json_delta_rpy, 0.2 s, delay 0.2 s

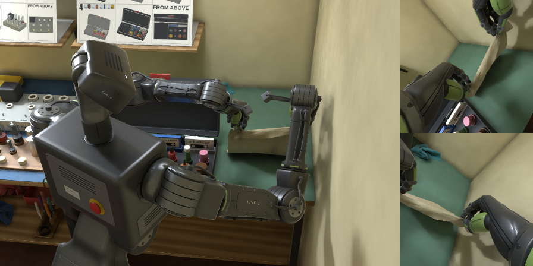R 575 -256 1004, 3 1 -100, 93 38 4, 0, tips 15 45 122, 22 56 125, 5 55 124, -12 52 122, -28 54 109. L 495 -100 981, 3 -1 -100, -100 2 -3, 0, tips 16 -46 121, 22 -58 125, 4 -55 123, -13 -53 122, -28 -55 110. Base. Camera -544 -718 1953, 62 46 -63, 57 -82 -4

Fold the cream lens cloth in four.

{"right": {"position": {"x": -11.7, "y": -5.5, "z": 14.4}}, "left": {"position": {"x": -11.3, "y": -5.6, "z": 12.9}}}
